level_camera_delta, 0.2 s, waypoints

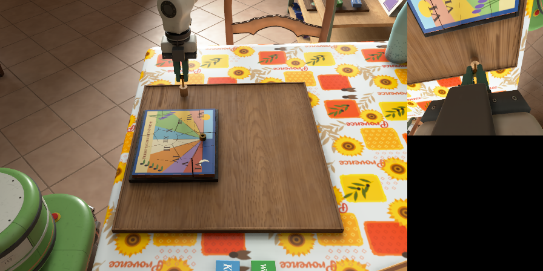R -93 680 1002, 0 100 0, -100 0 3, 11. Base. Camera 759, -3 68 74, 100 4 0

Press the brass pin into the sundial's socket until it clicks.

R500473500500500500489 B500500500
